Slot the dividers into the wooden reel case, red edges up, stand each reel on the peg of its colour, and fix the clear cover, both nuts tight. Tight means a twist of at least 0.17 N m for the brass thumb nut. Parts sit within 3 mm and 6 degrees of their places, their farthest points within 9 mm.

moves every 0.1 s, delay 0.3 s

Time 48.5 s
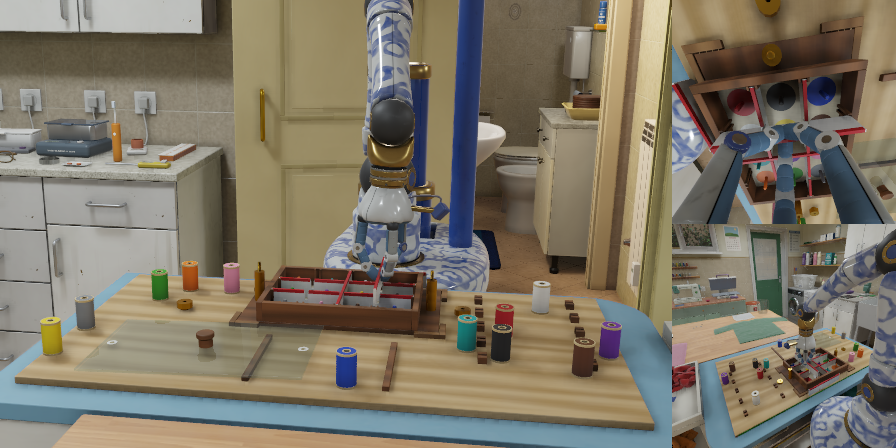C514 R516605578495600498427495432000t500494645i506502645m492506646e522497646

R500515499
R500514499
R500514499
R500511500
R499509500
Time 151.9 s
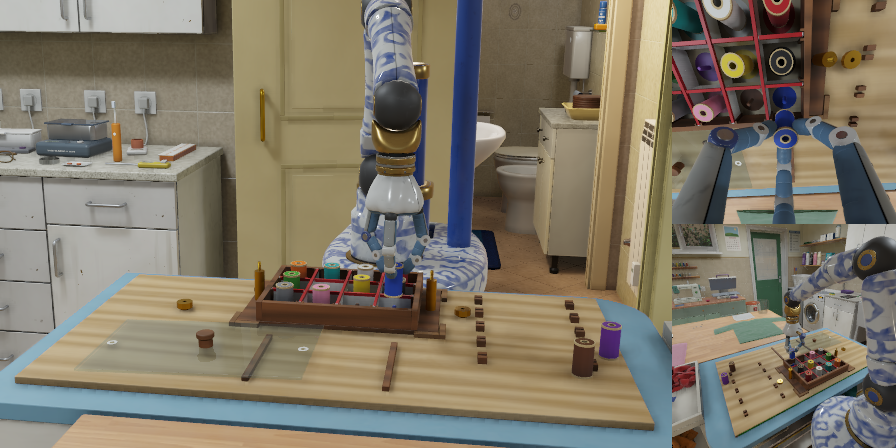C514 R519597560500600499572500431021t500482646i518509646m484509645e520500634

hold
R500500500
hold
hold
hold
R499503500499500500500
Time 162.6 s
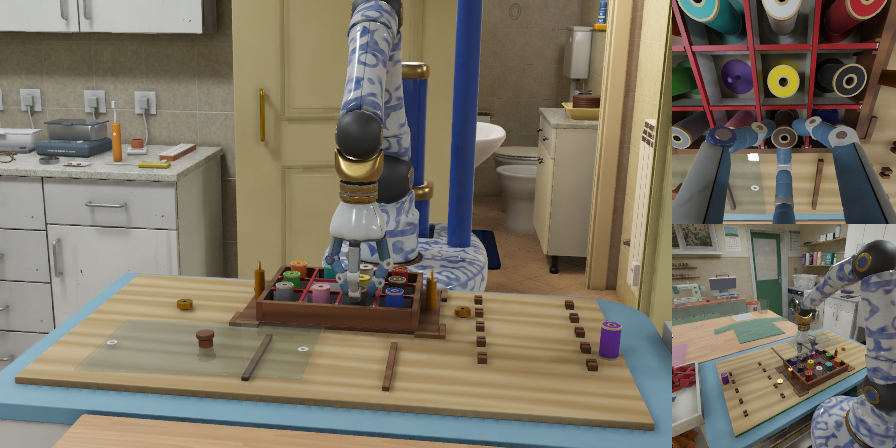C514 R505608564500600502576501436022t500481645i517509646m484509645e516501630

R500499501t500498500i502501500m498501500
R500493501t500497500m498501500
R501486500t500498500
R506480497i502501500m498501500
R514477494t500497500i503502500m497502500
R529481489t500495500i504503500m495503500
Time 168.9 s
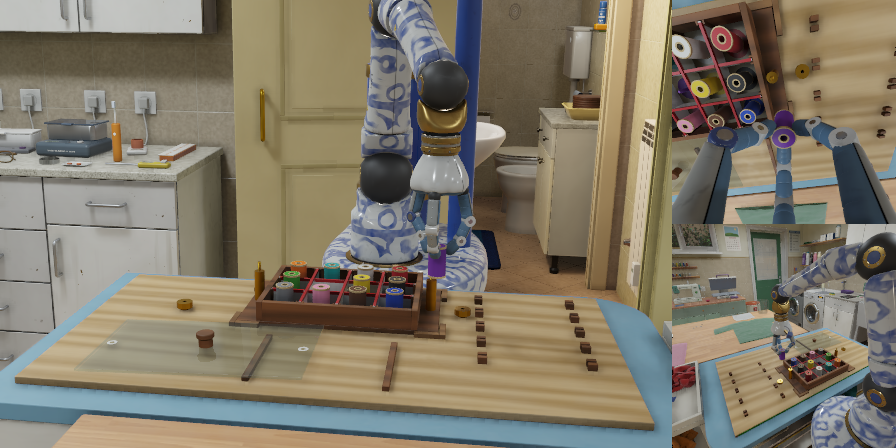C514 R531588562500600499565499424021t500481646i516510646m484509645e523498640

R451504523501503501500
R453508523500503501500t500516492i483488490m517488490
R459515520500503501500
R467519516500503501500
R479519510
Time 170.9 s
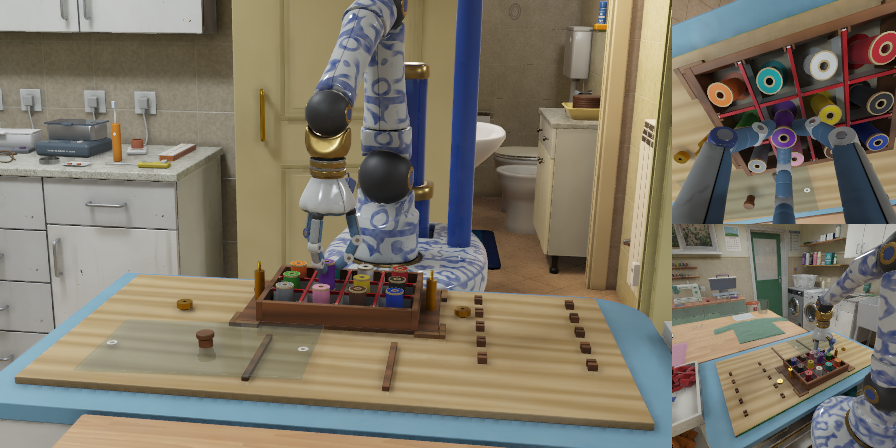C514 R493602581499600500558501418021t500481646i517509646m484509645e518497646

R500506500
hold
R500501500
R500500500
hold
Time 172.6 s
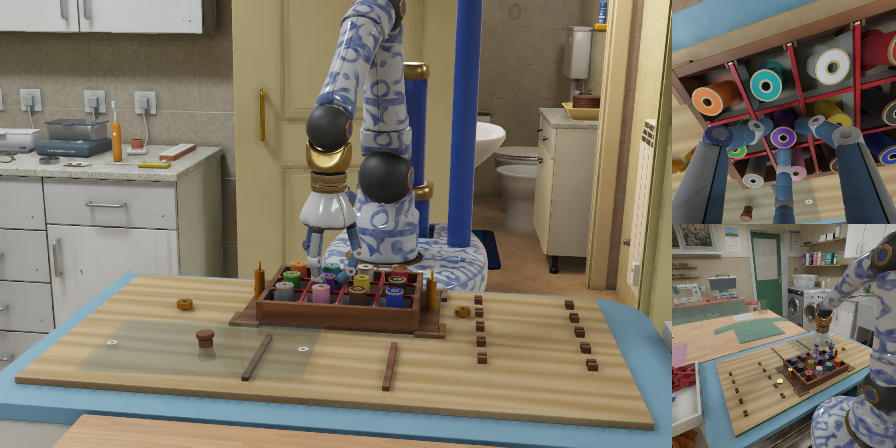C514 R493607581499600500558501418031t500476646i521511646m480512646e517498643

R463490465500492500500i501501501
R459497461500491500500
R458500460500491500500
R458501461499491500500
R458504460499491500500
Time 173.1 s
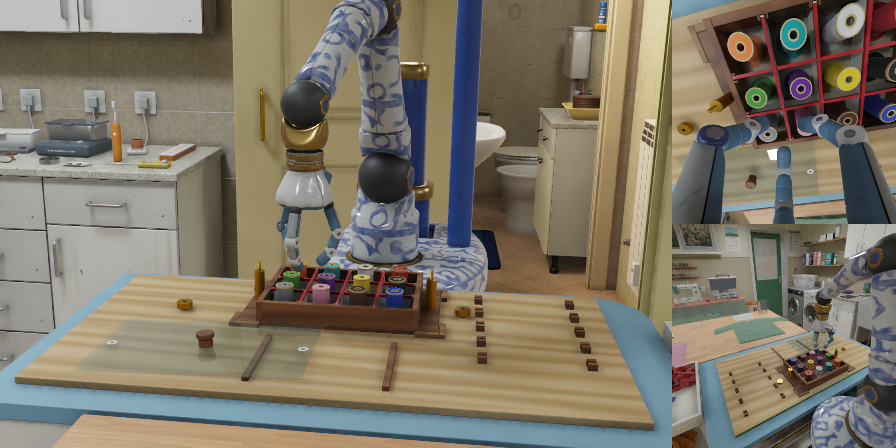C514 R481597571500600501564501424038t500473646i524513646m476514647e514499636

R458507461499491500500
R460512462499492500500
R465519467499493500500
R472524474499494501500
R483523483498496501500
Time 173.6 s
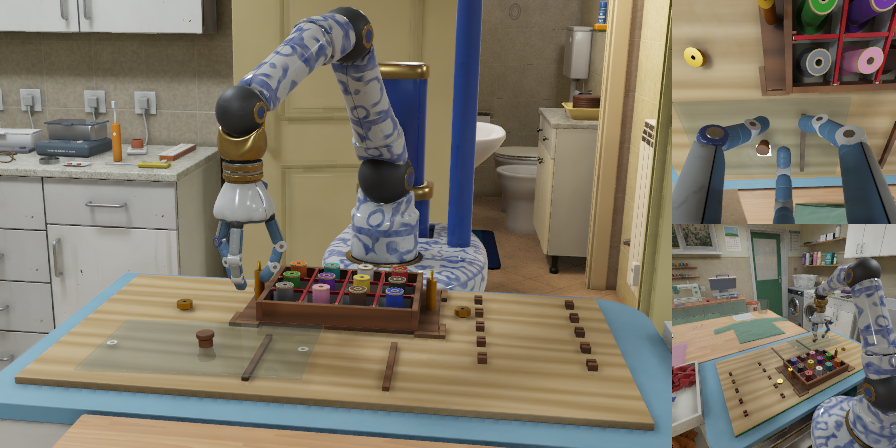C514 R457598549501600501577500436039t500473646i524514647m476514647e496515612

R492519492
R497512497
R499507499
hold
hold
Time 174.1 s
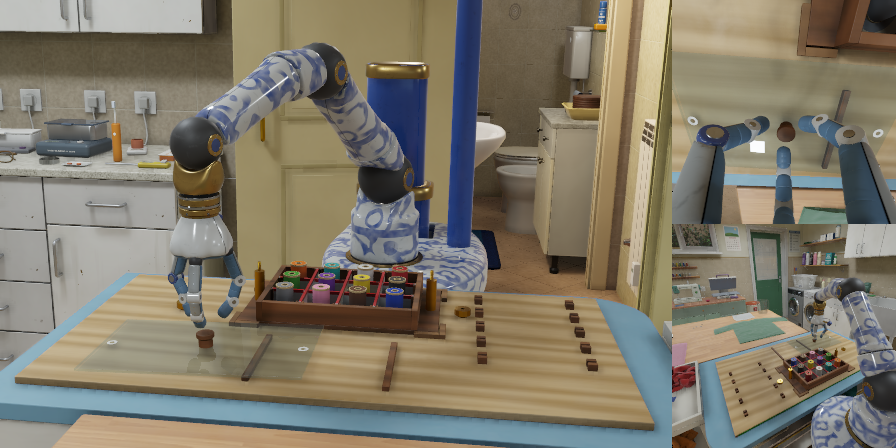C514 R447608539501600501582500442039t500473646i524514647m476514647e490525605

hold
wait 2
R501501497500501499500
R502502494500503499500
R502505491500505499500
R502508491499505498500
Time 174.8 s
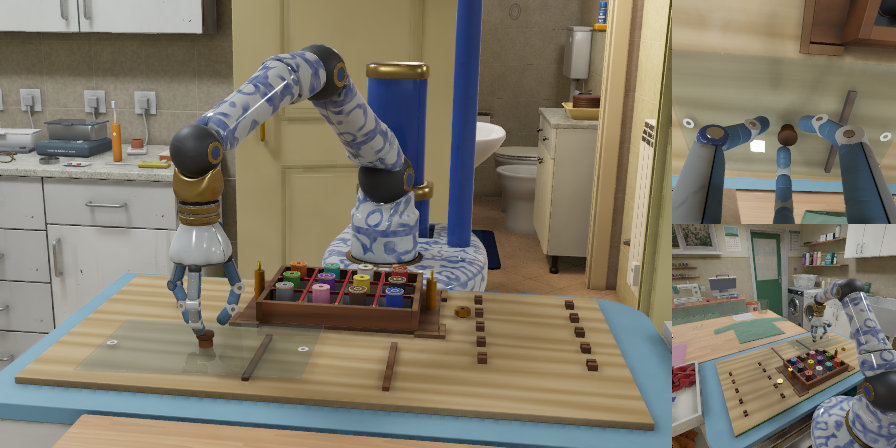C514 R447610539500600500582500442039t500473646i524514647m476514647e490525604

R501512494
R500513498t500502500i497498500m503499500
R501509500t500508500i492495500m508496500
R500505500t500507500i494497499m506497499
Rt500509497i488493495m512493495
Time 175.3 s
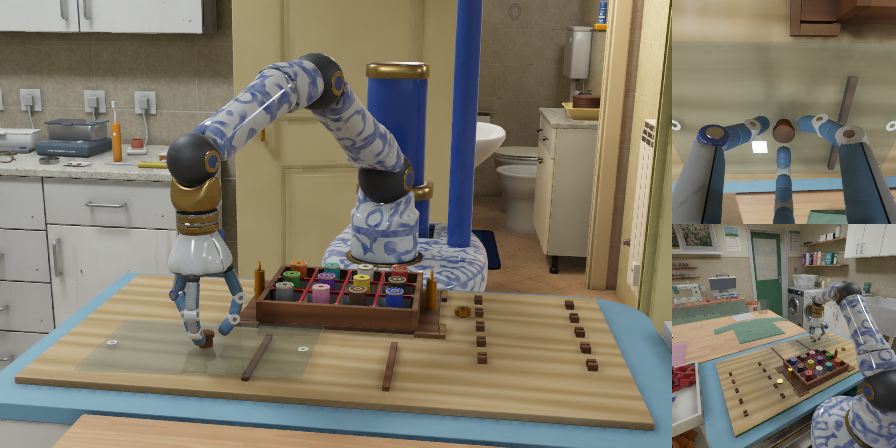C514 R448614535503600499578497437039t500473646i524514647m476514647e488530601

Rt500519491i475486485m525486485
Rt500528483i466480473m534480473
Rt500528483i466481472m534481472
R500500500500501500500t500526483
hold
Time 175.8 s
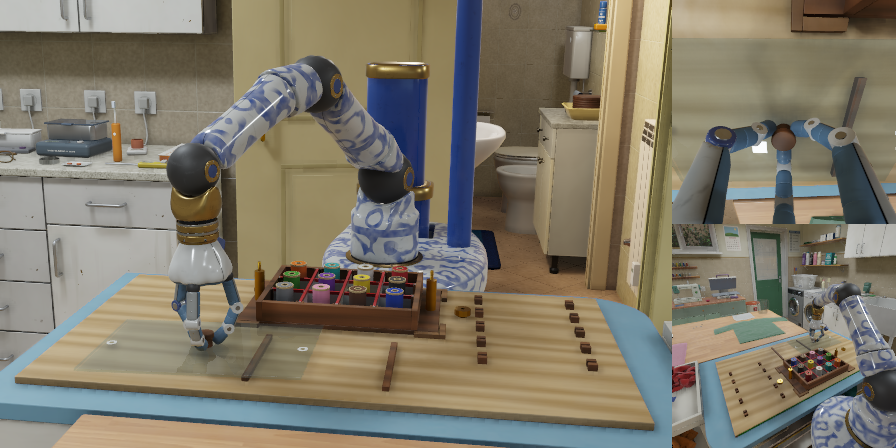C514 R448616535503600499578497437017t500483644i514508644m486508644e488530601

R501499500500500500500t500525484
hold
R500499500
hold
R500496500
R500489501
R502477502
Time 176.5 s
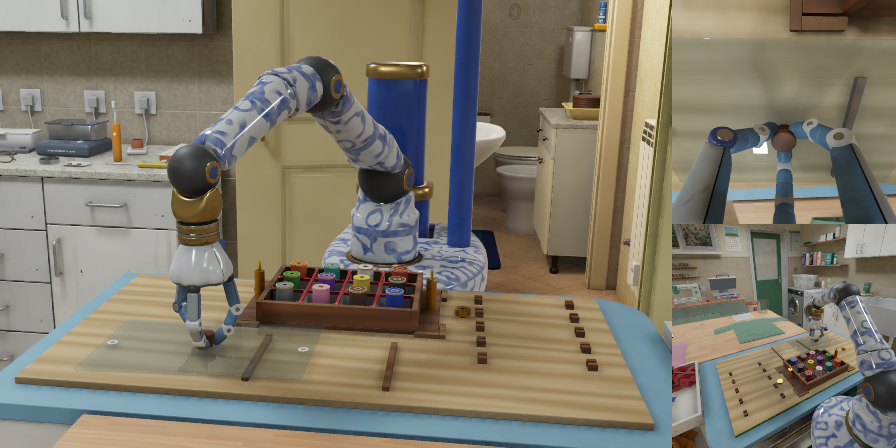C514 R448616535503600499577497437014t500485644i513508644m487508644e488530601

R504463504
R510454508
R517453515
R527463524
R536477532501500501500
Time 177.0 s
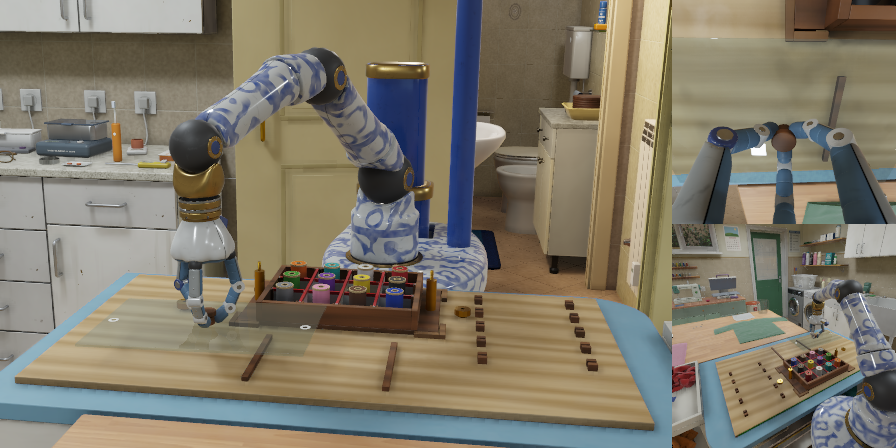C514 R449605536502600499577497437014t500485644i513508644m487508644e490527603

R541488536
R543495537
R543498538i468481472m532480472
R543499538501500500500
R543500538
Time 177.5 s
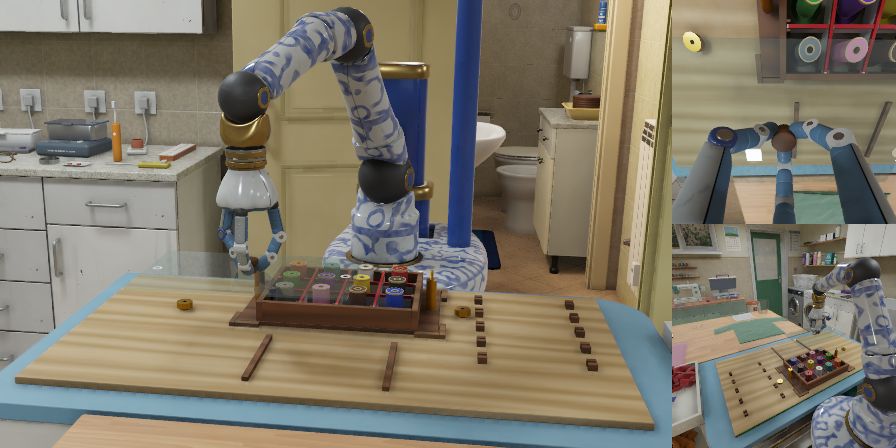C514 R468592552501600499577498437014t500485644i513508644m487508644e504507622

R543501538501500501500
R541501537
R537502534
R530503526
R521504518
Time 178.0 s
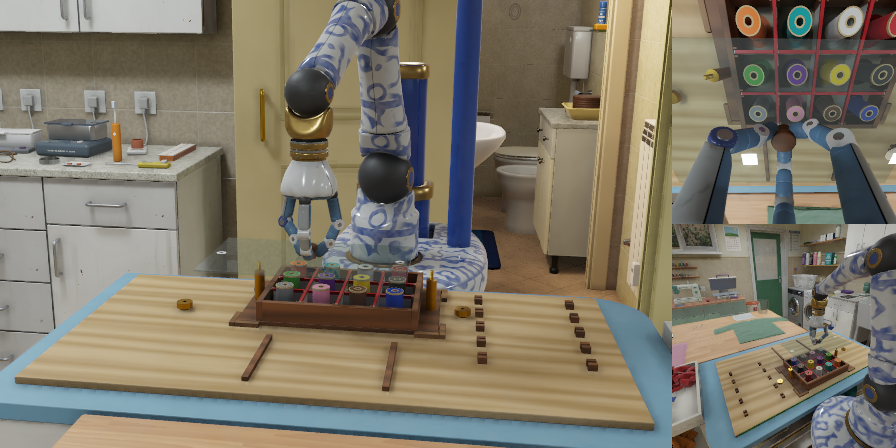C514 R488592570500600499577500437014t500484644i513508644m487508644e514499638

R513504511
R506503505
R502502502
hold
hold
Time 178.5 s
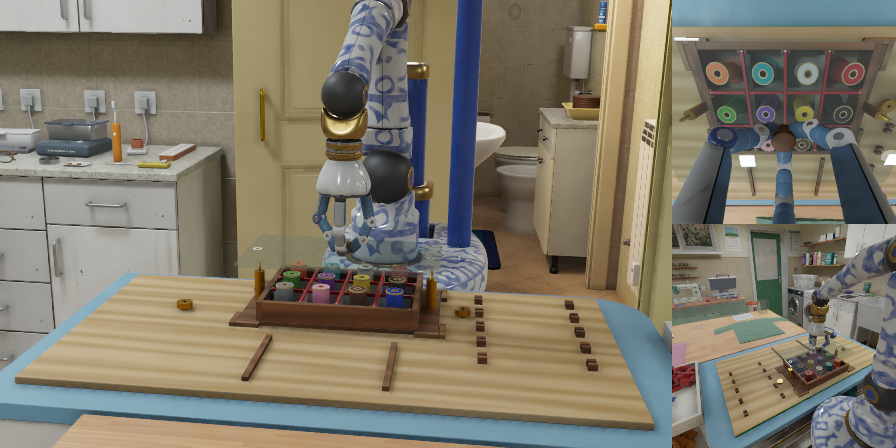C514 R500594580500600499577500437014t500484644i513508644m487508644e521496650

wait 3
R500500500
R500502500
R500504500500499500500
R500505500
R500505500
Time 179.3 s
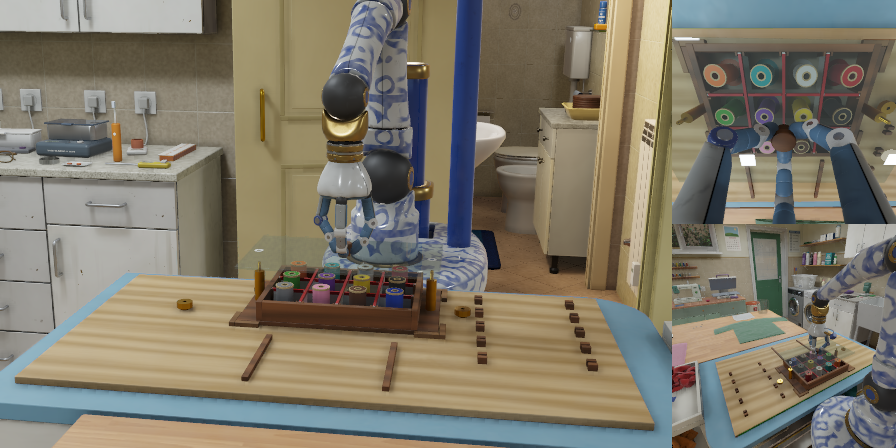C514 R500595580500600500577500437014t500484644i513508644m487508644e521496650

R500505500
R500505500
R500505500
R500504501
R500504501
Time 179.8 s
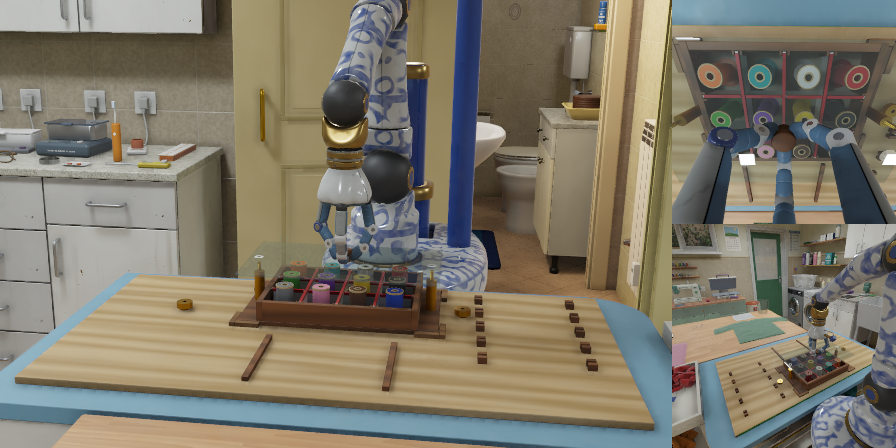C514 R500598580500600500578500437014t500484644i513508644m487508644e520497649

R500504500
R500505500
R500504500
R500503500
R500502500
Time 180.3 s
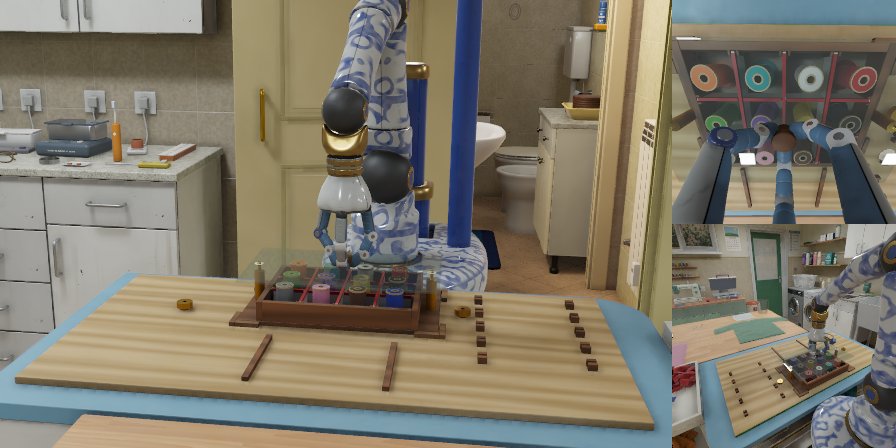C514 R500601580500600500578500437014t500484644i513508644m487508644e520497647

R500501500
hold
hold
Rt500517491i477486484m523486484
R500498501t500504498i494496497m506496497
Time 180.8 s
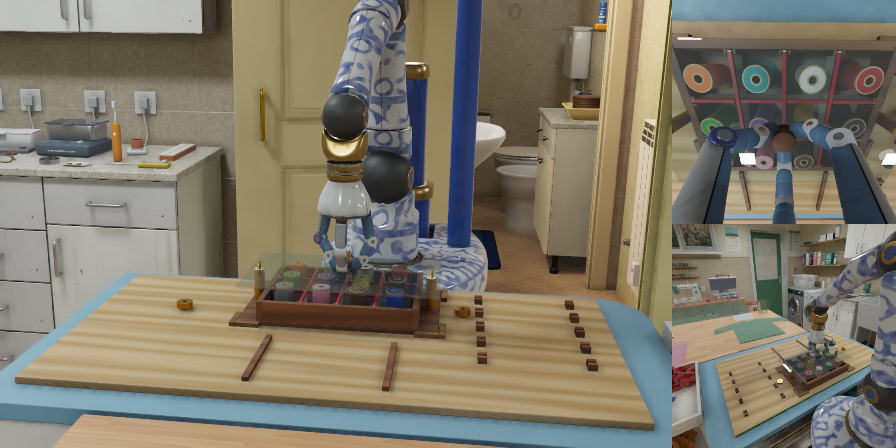C514 R500603580500600500578500437014t500484644i513508644m487508644e519497646

Rt500499500i501500500m499500500
Rt500499500i501501500m499501500
Rt500499500i501501500m499501500
Rt500498499i501501499m499501499
Rt500497499i503502499m497502499
R500498500t500497499
R500492500t500498500
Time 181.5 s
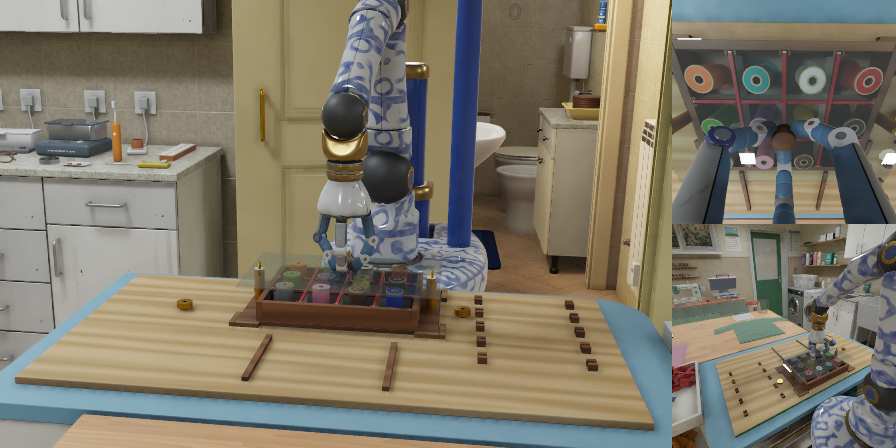C514 R500603580500600500578500437020t500482645i515509645m485509645e519497647

R499486500t500497501i503502501m497502501
R493480499500499500500t500496502i504502502m496502502
R484477499500497500500t500496502i505502502m495502502
R469483499501496500500t500496502i504502502
R455491499501494500500m497501501
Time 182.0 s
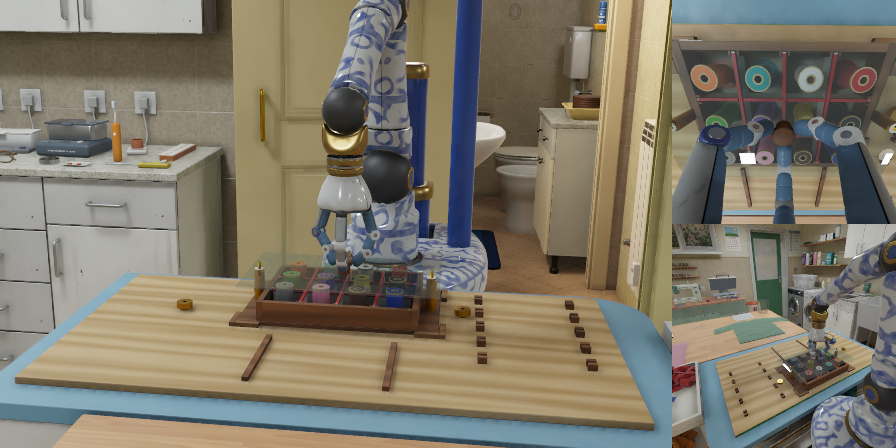C514 R500599580500600499578500437028t500477644i519511644m481512644e520496649

R446498499500493500500i502501501
R444500499500493500500
R443500499500493500500t500499500
R442501499500493501500
R443503499500493501500
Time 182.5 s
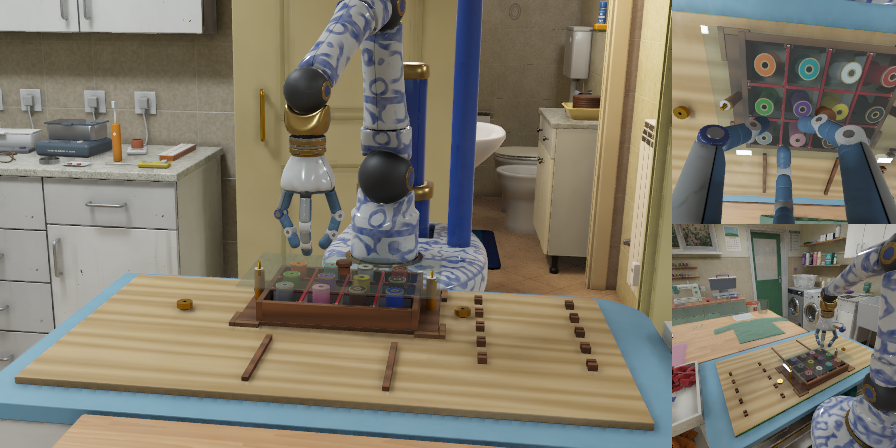C514 R479592580501600500584499445038t500473646i523513647m476513646e515498643

R444507499499493501500
R445514499499494501500
R448520499500494501500
R458528499500495501500
R470533499500496501500
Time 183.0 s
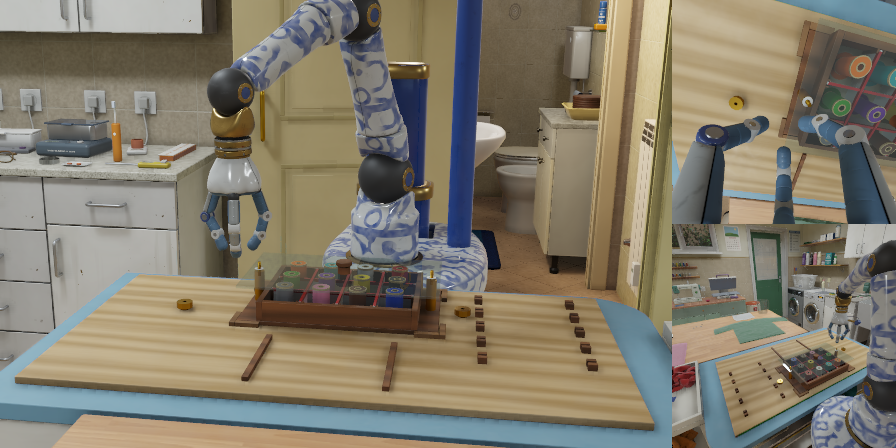C514 R450594580501600500590499456039t500472646i524514647m476513646e501503632

R483529500
R493522500
R499513500499500501500
R500507499
hold
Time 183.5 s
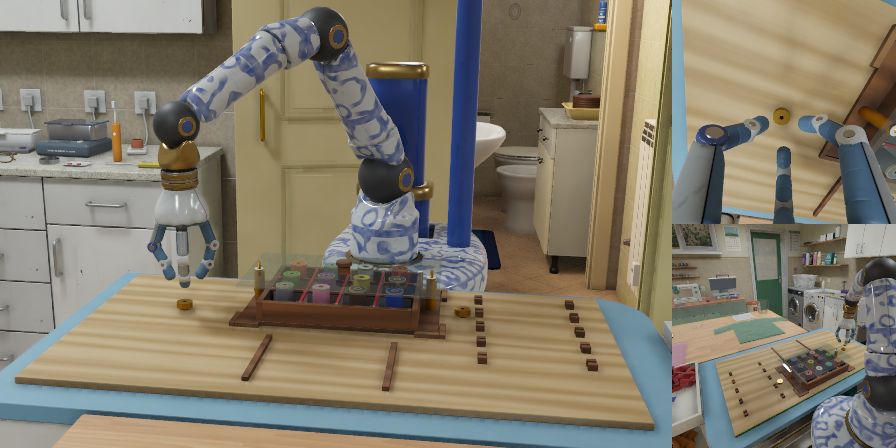C514 R433608580501600501593500463039t500472646i524514647m476513646e489511624

hold
hold
hold
hold
R500505500
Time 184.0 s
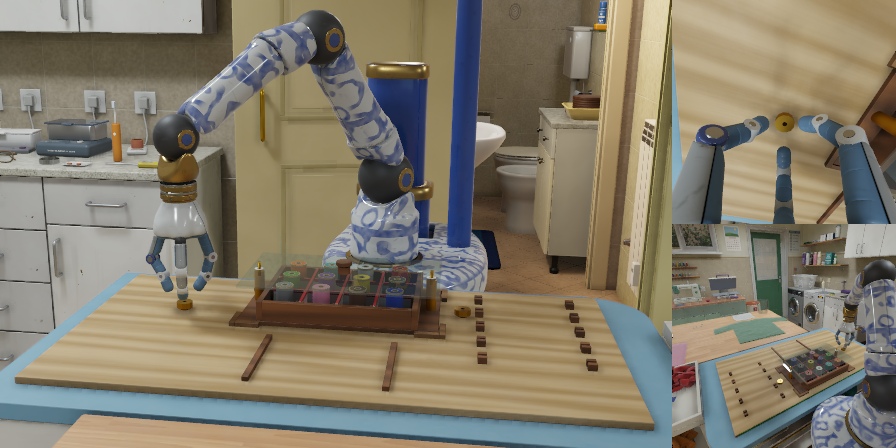C514 R433611580500600500593500463039t500472646i524514647m476513646e489511624

R501511501
R501514501
R501514500t500502500i497498500m502499500
R500510500t500508500i492496500m507496500
R500505500t500512500i489494500m510495500
R500502500t500512500i490494500m510494500
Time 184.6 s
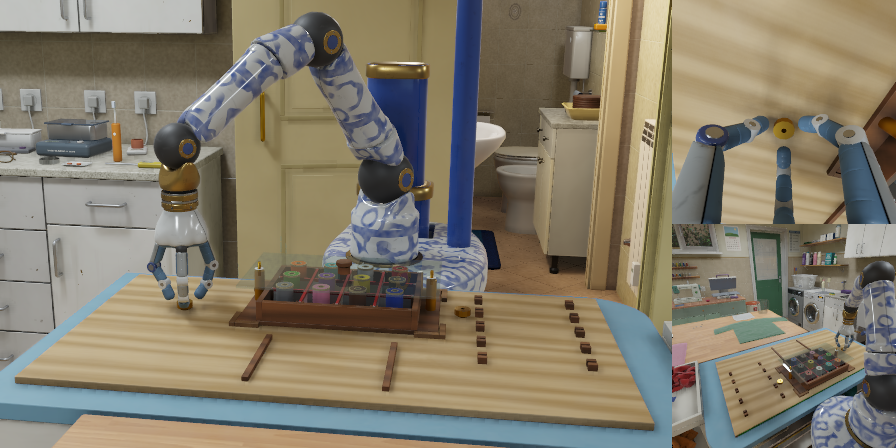C514 R433616580500600500593500463039t500472646i524514647m476513646e488512623

Rt500502499i496497498m504498499
Rt500505496i490494494m508495495
Rt500511493i483490489m515491490
Rt500515493i480489488m518490489
Rt500514493i482490489
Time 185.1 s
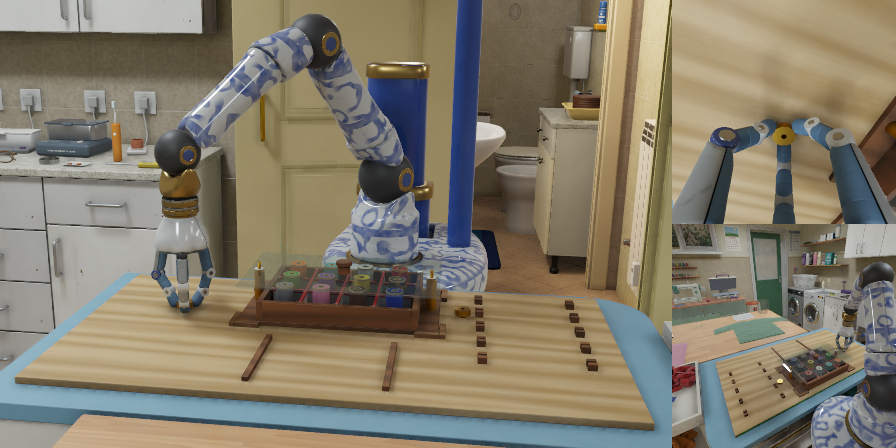C514 R433618580500600500593500463022t500480646i516509647m484509647e487513622

hold
hold
R500493500
R501485500500499500500
R503473501500498500500
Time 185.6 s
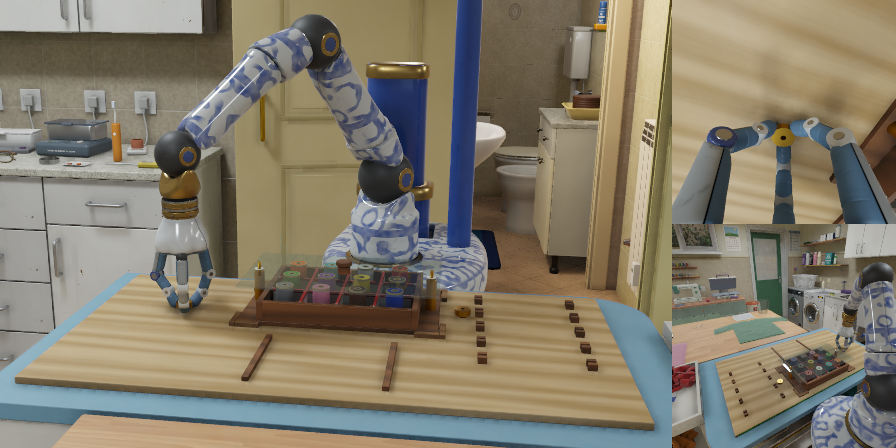C514 R433618580500600500593500463020t500482645i515508646m484509646e487513622

R507463501500496500500
R513459502500492500500
R520462504500488500500
R526471506500484500500
R529481507501482499500
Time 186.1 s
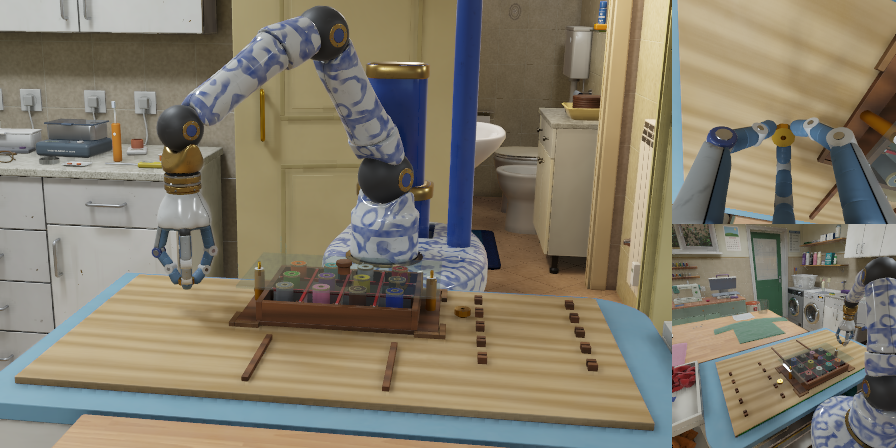C514 R435605580500600500594500467019t500482645i515508646m484509646e491510626

R531491506501481499500
R530497506500481499500
R530500506500481500500
R529502507500482500500
R526503506500485499500
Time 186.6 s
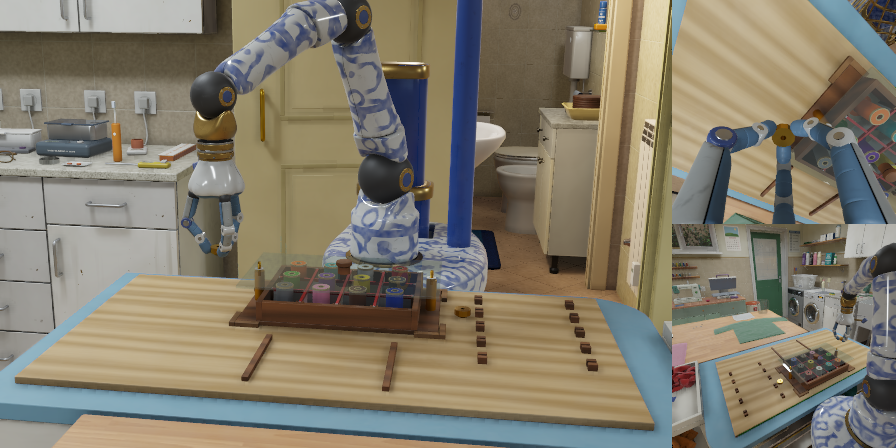C514 R449595583500600500600500497019t500482645i515508646m484509646e501502635

R521503505500488499500
R514504503500491500500
R509505501500494500500i482492490m518490489
R505504501
R502502500
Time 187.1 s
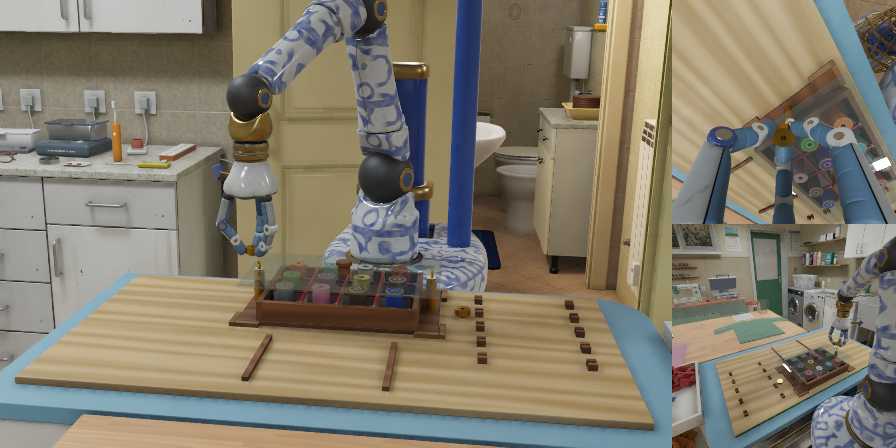C514 R462596586500600500597500524019t500482645i515508646m484509646e509499642

R500501500
hold
hold
hold
hold
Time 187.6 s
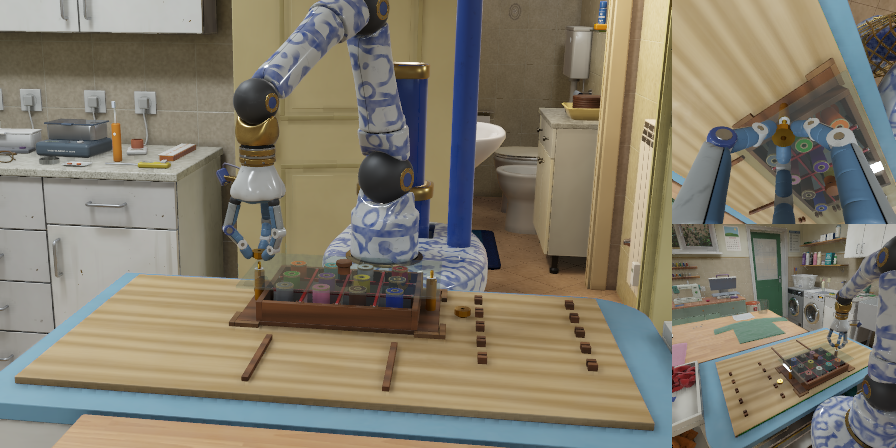C514 R464598586500600500596500528020t500482645i515509646m484509646e510499642

hold
R500501501500500499500
R499503502500500498500
R499504502
R499504501
R500505500
R500505500
R500505500
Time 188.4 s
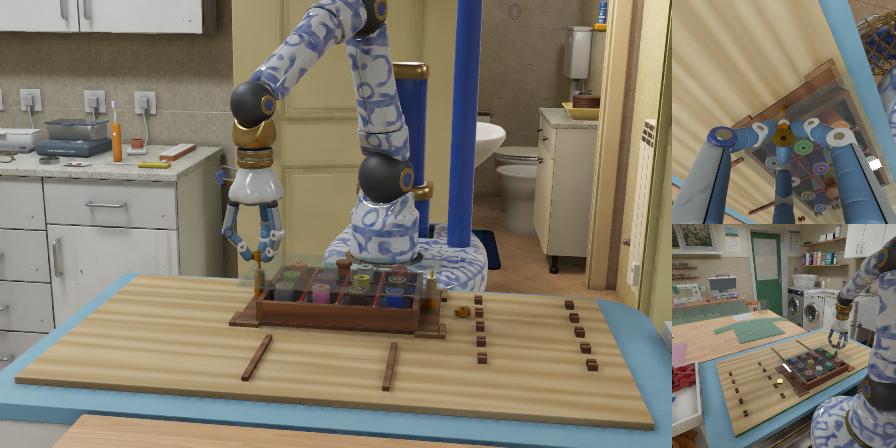C514 R464599587502600500596498528020t500482645i515509646m484509646e509499642

R500504500
R500503500
hold
R500501500
Rt500512494i483490490m519489488
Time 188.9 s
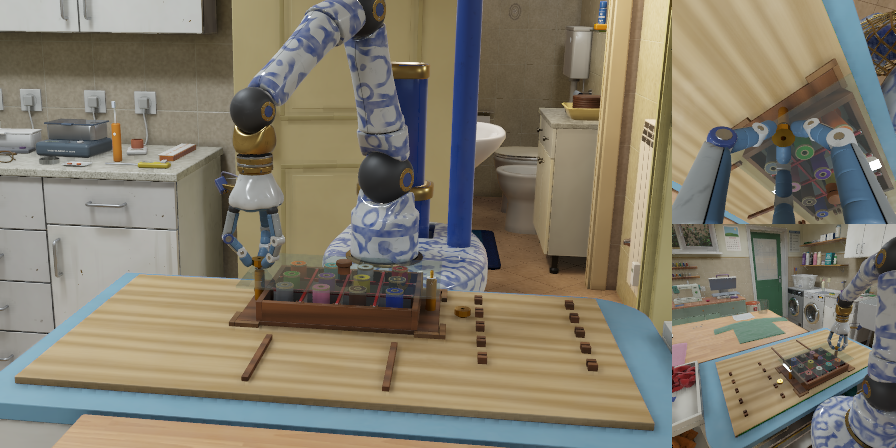C514 R464602587502600500596498528019t500482645i515509646m484509646e508499641

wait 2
R500501499500505501500t500516492i478488486m523487485
R501500499501512502500i477488485m524486484
R501500499501521501500
R500500499500529500500t500517491
R500500499500540500500
R500500499500550501500
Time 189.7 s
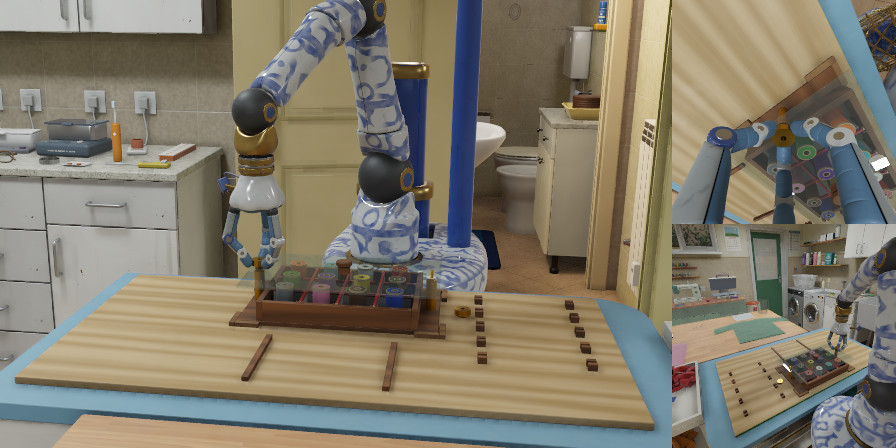C514 R464602587500600501599500516019t500482645i515508646m484509645e509499641

R500500499500555501500
R499500499500556500500
R499500499500556500500
R499500499500556500500
R499500500500556500500
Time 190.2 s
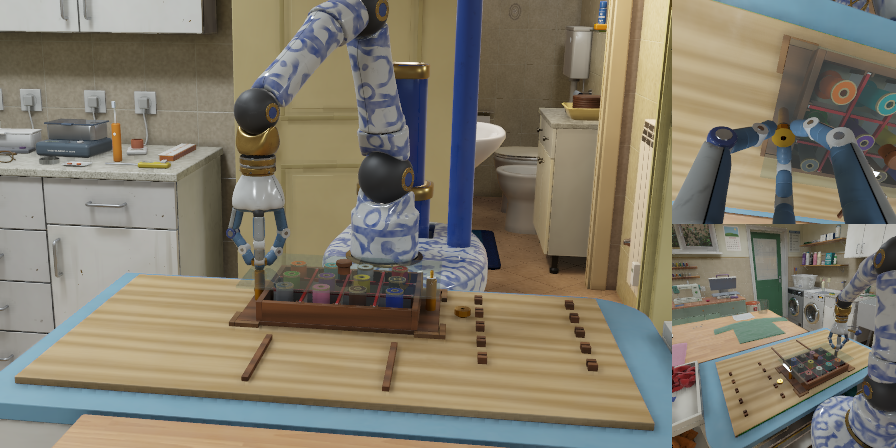C514 R464602586500600500579500439019t500482645i515508646m484509645e510499640

R499500500500557500500
R499500500501557500500
R499500500501556500500
R499500500500556500500i475490485m523485484
R499500500500556501500
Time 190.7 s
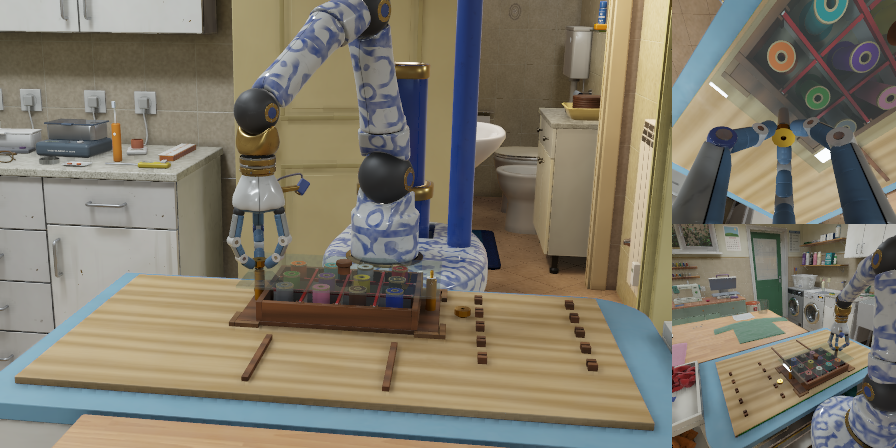C514 R464602586500600500490500401019t500482645i515508646m484509645e511499639

R499500501500556500500
R499500501500556500500
R499500501500556500500
R500500501501556500500
R500500501501556500500
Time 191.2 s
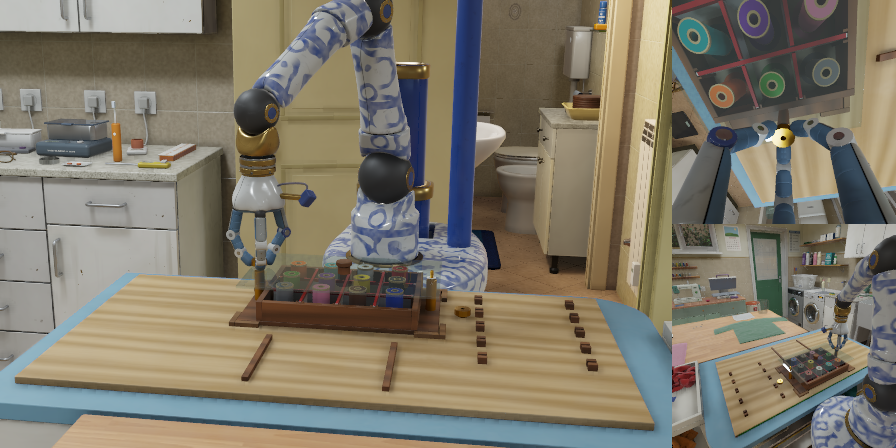C514 R464602586500600500415500447019t500482645i515508646m484509645e511499639

R500500501500556500500
R500500501500556501500
R500500501501556500500
R500500501501557500500
R501500501500557500500
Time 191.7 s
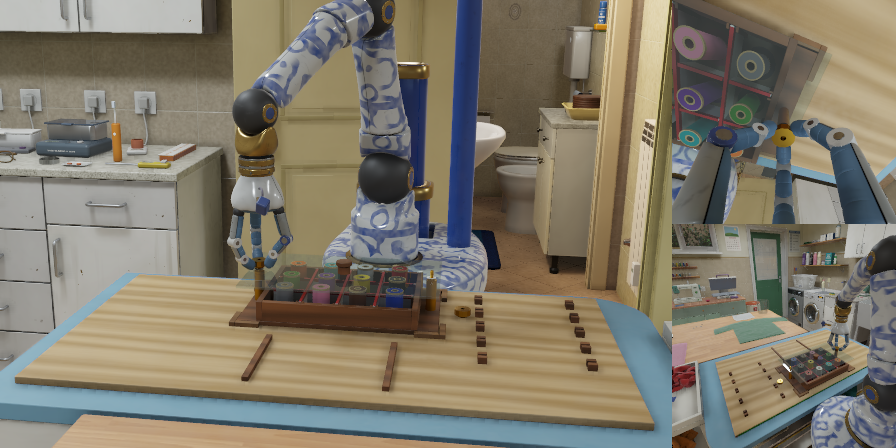C514 R464602586500600500410500544019t500482645i515508646m484509645e512499638

R501500501500556501500
R501500500500554500500t500513494i482492490m518489489
R501500500500546500500t500504498i493497497m507496497
R501500500500535500500t500499500i501500500m499500500
R501500500501519500500t500499500i501501500m499500500
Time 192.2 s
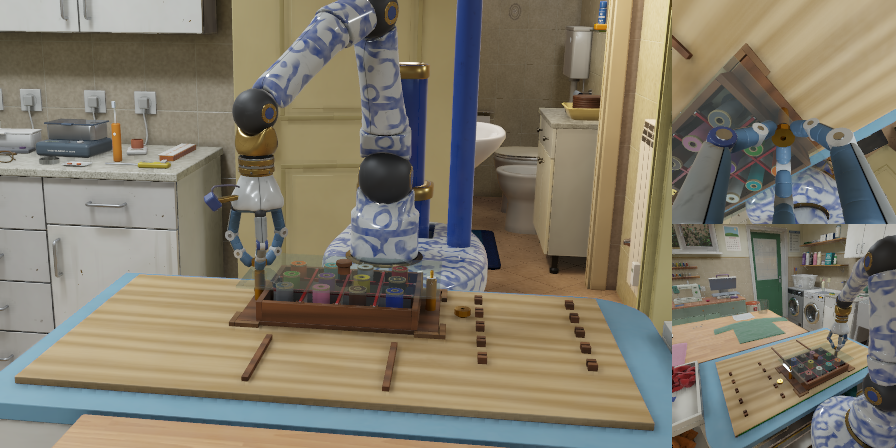C514 R464602586500600500490500599019t500482645i514508646m484509645e514499637

R500500500501507500500t500498500i501501500m498500500
Rt500498500i501502500m498501500
Rt500497500i502502500m497501500
hold
R500500500499497500500t500499500i503502500
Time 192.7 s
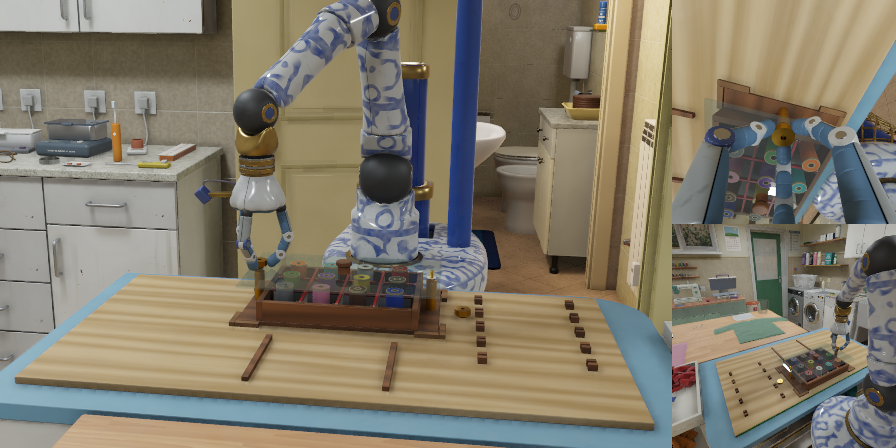C514 R464602586500600501541499591024t500480645i517509646m482510646e515500636

R500499500499490500500t500498500i503502500m498501500
R500498500499481500500t500498501m498502501
R500498500500468500500t500498501
R500499500500457500500t500498501
R500499499500449500500i501501500
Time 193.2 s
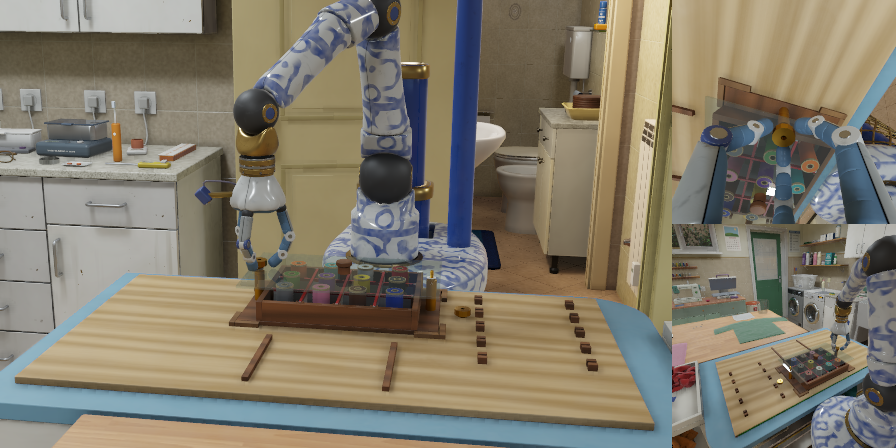C514 R464602586500600500535500593030t500477645i520511646m479511646e515499636

R500500500499445500500
R500500500499444500500
R500500500500443500500
R500500500500443500500
R500500500500443500500
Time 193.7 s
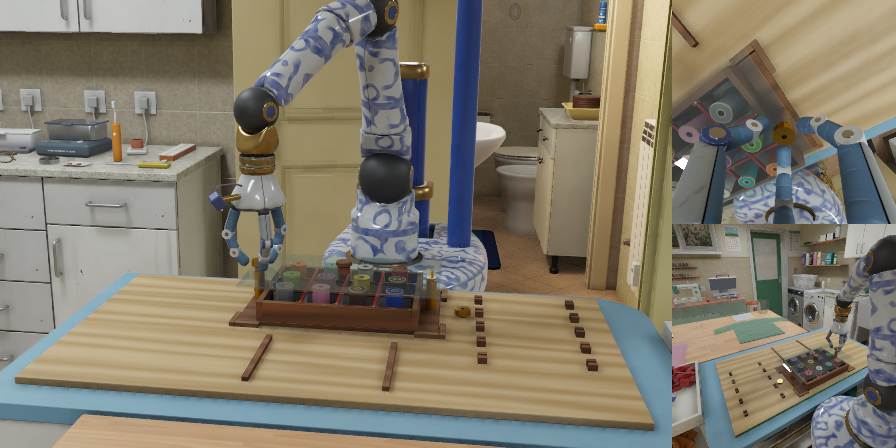C514 R464601586500600500460500591035t500474647i522513646m478513646e514499637

R500499500500443500500
R500499500500443500500
R500500500499443500500
R500500500499443500500
R500500500500444500500
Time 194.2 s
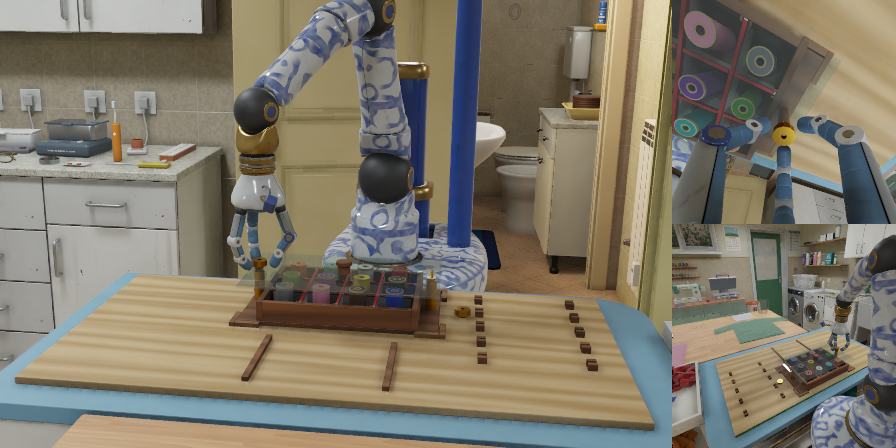C514 R464601586500600500401500513035t500474647i522513646m478513646e512499638

R500500500500444500500
R500500500500443500500
R500500500500443501500
R500500500500443501500
R500500500500443500500
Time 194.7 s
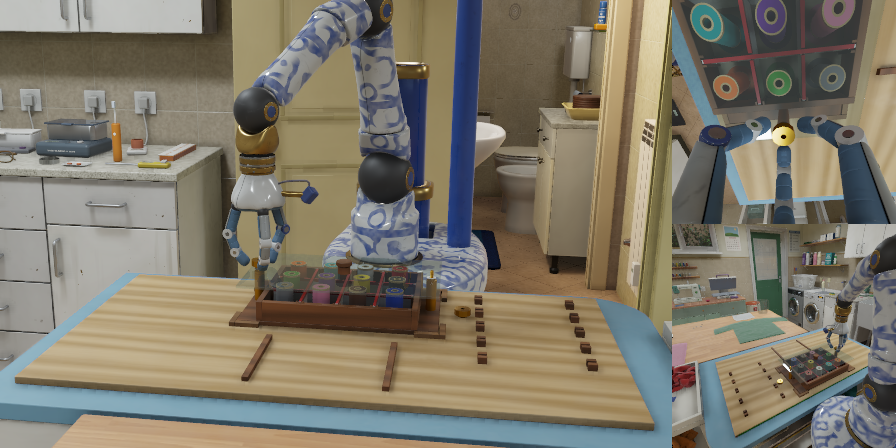C514 R464601586500600499438500422035t500474647i522513646m478513646e511499639

R500500500500443500500
R500500500500443500500
R500499500500443500500
R500499500500443500500
R500500500500443500500
